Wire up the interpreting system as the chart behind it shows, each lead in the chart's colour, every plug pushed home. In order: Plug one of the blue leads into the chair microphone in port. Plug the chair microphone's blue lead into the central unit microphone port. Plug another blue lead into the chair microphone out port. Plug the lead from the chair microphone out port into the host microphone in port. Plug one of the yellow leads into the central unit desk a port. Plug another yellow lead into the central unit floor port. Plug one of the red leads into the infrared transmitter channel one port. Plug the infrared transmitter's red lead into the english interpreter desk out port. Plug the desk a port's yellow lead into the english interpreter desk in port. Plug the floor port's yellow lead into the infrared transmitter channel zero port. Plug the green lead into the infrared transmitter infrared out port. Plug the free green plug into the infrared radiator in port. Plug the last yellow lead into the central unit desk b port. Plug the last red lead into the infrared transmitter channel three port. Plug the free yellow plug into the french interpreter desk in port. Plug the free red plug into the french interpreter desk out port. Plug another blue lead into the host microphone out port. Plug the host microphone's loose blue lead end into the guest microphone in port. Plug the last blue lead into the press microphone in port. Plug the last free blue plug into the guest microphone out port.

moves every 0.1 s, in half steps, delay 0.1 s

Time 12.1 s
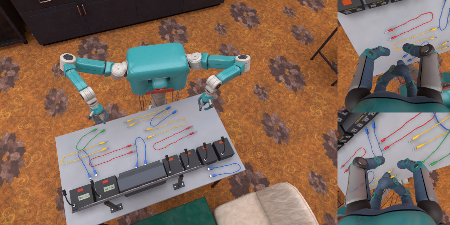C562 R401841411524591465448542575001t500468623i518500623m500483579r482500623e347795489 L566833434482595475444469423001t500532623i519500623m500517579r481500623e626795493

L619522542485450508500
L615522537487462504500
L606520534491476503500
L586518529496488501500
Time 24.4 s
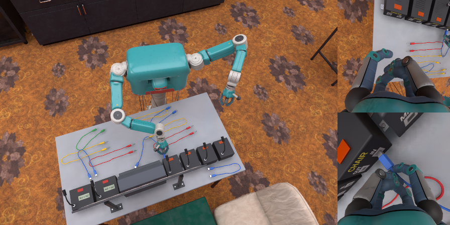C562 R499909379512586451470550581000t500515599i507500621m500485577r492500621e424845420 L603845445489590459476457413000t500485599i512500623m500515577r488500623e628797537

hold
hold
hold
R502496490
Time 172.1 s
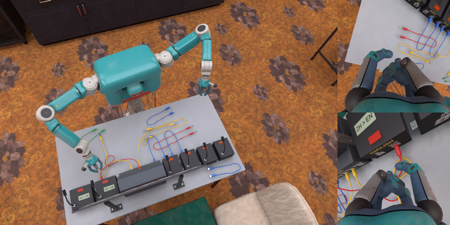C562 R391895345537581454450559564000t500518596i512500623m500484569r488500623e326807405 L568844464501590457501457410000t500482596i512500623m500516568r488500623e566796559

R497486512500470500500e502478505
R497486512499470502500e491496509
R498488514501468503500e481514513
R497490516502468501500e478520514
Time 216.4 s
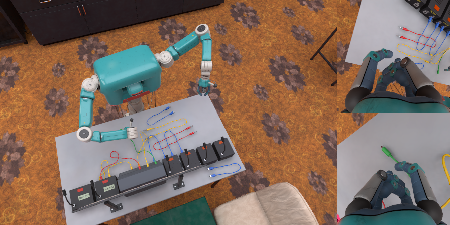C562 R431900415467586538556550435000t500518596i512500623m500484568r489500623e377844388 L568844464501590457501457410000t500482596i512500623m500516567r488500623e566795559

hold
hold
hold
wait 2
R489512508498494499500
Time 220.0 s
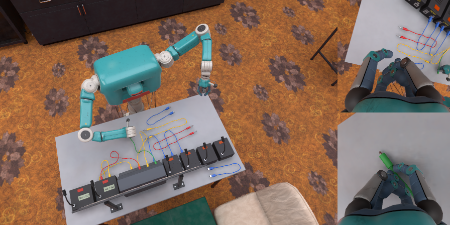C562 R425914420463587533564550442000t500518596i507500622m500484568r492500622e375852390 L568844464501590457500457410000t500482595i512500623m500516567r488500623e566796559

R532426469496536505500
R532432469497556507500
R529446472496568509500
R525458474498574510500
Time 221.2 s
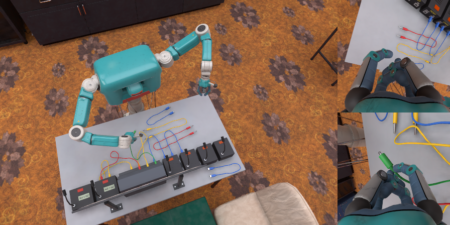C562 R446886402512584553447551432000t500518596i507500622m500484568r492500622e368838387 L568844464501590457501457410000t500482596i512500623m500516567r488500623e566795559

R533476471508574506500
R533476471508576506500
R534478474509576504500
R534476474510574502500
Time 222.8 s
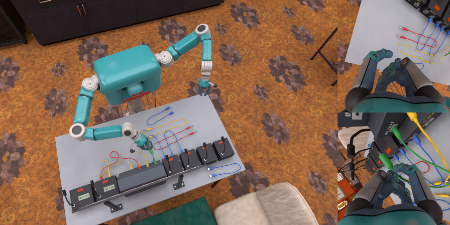C562 R479868372560574468489547588000t500518596i507500622m500484568r492500622e375829385 L568844464501590457501457410000t500482595i512500623m500516567r488500623e566795559

R519508456e524500500
R508504477
hold
hold
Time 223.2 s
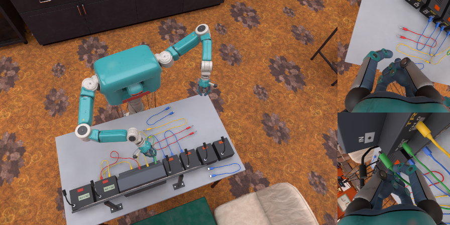C562 R484869362557573464497546589000t500518596i507500622m500484568r492500622e381830385 L568844464501590457501457410000t500482595i512500623m500516567r488500623e566796559

hold
hold
hold
R505498485503496499500
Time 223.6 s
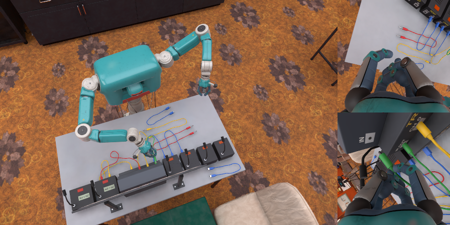C562 R484869362557573463497546589000t500518596i507500622m500484568r492500622e381830385 L568844464501590457501457410000t500482595i512500623m500516567r488500623e566796559

R511500468504494500500
R513500464504496500500
R511498472502498501500
R505496485
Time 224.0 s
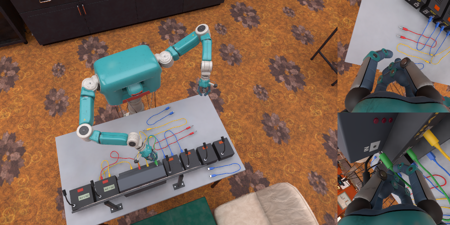C562 R486870356558574467495544590000t500518596i507500622m500484567r492500622e383830385 L568844464501590457501457410000t500482595i512500623m500516567r488500623e566796559

hold
R499496502
hold
hold
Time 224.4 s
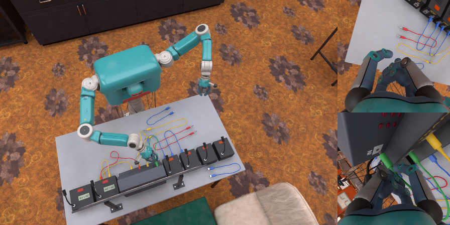C562 R487870354558574467494544590000t500518596i507500622m500484568r492500622e384830385 L568844464501590457501457410000t500482596i512500623m500516567r488500623e566796559

hold
hold
R500498500
R501498498498500499500
R502496496
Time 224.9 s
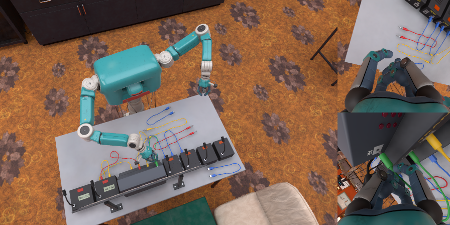C562 R487870354558574467494544590000t500518596i507500622m500484568r492500622e384830385 L568844464501590457501457410000t500482595i512500623m500516567r488500623e566796559

R503496495
R503496495
R503498495
R502496492
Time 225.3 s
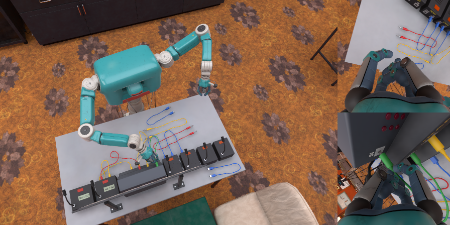C562 R487870353558574467494545589000t500518596i507500622m500484567r492500622e385830385 L568844464501590457501457410000t500482596i512500623m500516567r488500623e566796559

R502496490
hold
hold
R499498493
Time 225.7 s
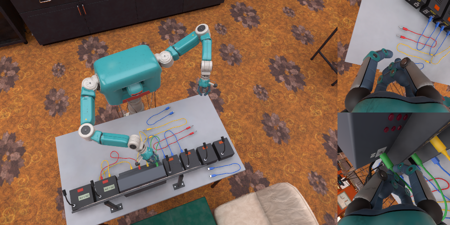C562 R488869352559574467494544589000t500518596i507500622m500484568r492500622e386830385 L568844464501590457500457410000t500482595i512500623m500516567r488500623e566796559

hold
R499498493
R501498487
R502498481
R505498476
R504498473
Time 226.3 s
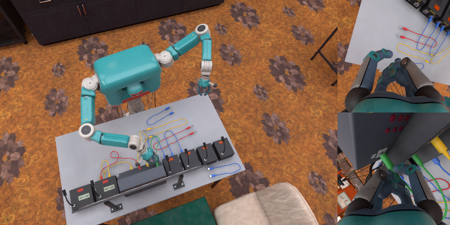C562 R488869352559574467494544590000t500518596i507500621m500484567r492500622e387830385 L567844464501590457500457410000t500482596i512500623m500516567r488500623e566796559

R506498469
R507498466
hold
hold
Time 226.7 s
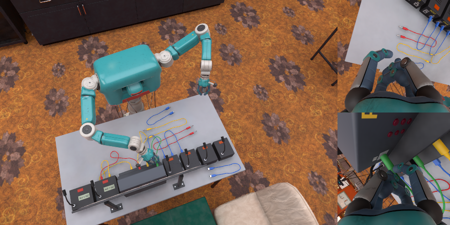C562 R489870351558575468493543590000t500518596i507500621m500484568r492500622e388830386 L567844465501590457500457410000t500482595i512500623m500516567r488500623e566796560

R503496475
R500496482
R498498490
R496498498
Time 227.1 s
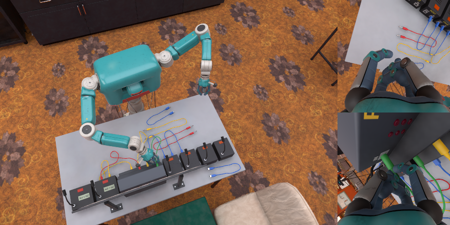C562 R489869351558575468494544590000t500518596i507500621m500484568r492500622e388830386 L567844465501590457500457410000t500482595i512500623m500516567r488500623e566796560

R496500498
hold
Rr508500496
R499498497
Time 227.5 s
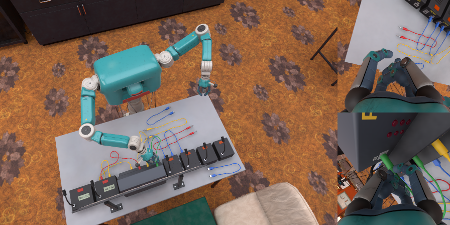C562 R488869351559574467494544589000t500518596i507500621m500484567r492500622e386830385 L568844464501590457501457410000t500482596i512500623m500516567r488500623e566796559

hold
Ri507500500r495500500
Rr493500500
hold
Ri505500500
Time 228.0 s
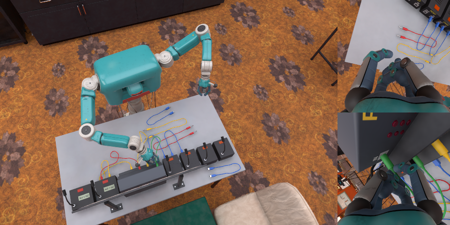C562 R488869350558574467495545589000t500518596i510500621m500484568r489500622e386830385 L568844464501590457501457410000t500482595i512500623m500516567r488500623e566796559

Ri501500501r500500501
Ri499500502r502500501
Ri498500501
Ri498500501r502500500
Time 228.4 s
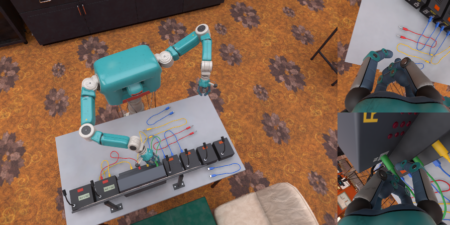C562 R488869350558574467495545589000t500518596i513500622m500484567r486500623e387830385 L568844464501590457501457410000t500482596i512500623m500516567r488500623e566796559

Rr502500500
hold
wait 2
R494476513 L478508494
R485452528 L457520484
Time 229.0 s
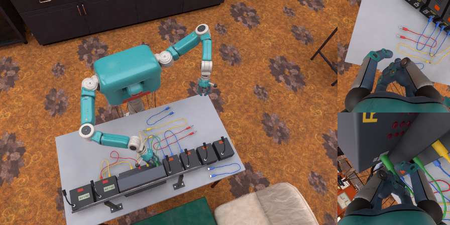C562 R488869351558574467494544589000t500518596i512500623m500484567r488500623e387830385 L567845464501590457501457410000t500482595i512500623m500516567r488500623e566796559

R461438537498496504500e456460495 L437532475500506500500
R433440539499492506500e431454496 L422542468498516499500
R406452535499488513500 L411548465497530501500
R388468531496482518500 L405550462497544501500
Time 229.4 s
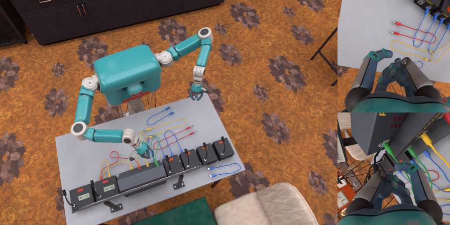C562 R477857358557576468490545589000t500518596i512500623m500484567r488500623e377823384 L553853458497590457493457410000t500482596i512500623m500516567r488500623e571797552

R382478526495478520500 L403552461497554501500
R379484523494476522500 L403552461496556503500
R379484523494476522500 L404552459496556503500
R378482524492476521500 L406552460496554503500e517544393
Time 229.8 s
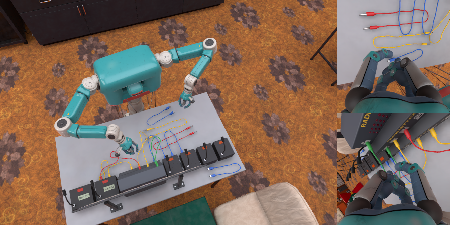C562 R452853364550582473469546583000t500518595i512500623m500484567r488500623e356816388 L531865449480589460460455420000t500482595i512500623m500516567r488500623e578803535

R378484524492478521500 L406552460496554503500
R379484523492478521500 L405550462496556503500
R381482523491476520500 L406552460496556503500
R381482523489476519500 L406556460496554503500
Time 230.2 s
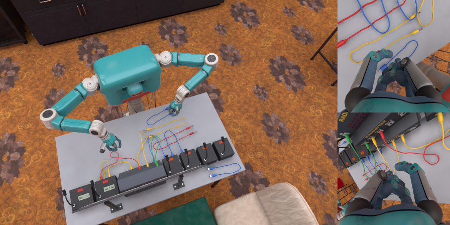C562 R425850369541588475449545573000t500518596i512500623m500484567r488500623e335809398 L510877440463588470432453445000t500482595i512500623m500516567r488500623e580814511

R381484523489478519500 L410562462498552504500e465556391
R381484523490480517500 L417568465498546504500
R385484523492484512500 L431570472499530502500
R392484522494490508500 L445570481500516500500
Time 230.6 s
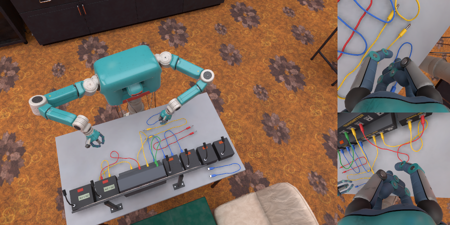C562 R399847373534590474433543560000t500518596i512500623m500484567r488500623e318802416 L491891432453587485418450473000t500482595i512500623m500516567r488500623e573827487

R412486518 L462556487
R435490511 L476538491
R466494506 L487520494
hold
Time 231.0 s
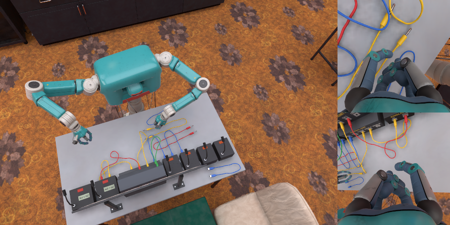C562 R382845377533591473430543558000t500518596i512500623m500484567r488500623e309794436 L484902429452587487416450476000t500482595i512500623m500516567r488500623e566837478

R499498502
hold
L498498504
L485508504
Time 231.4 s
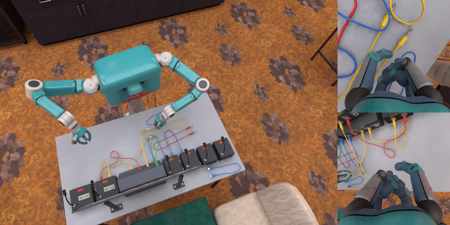C562 R382845377532591473430542558000t500518596i512500623m500484567r488500623e309794438 L483903429452587487417450476000t500482596i512500623m500516567r488500623e566837478

L471522504497502501500
L465534504
L470538503
L481536502
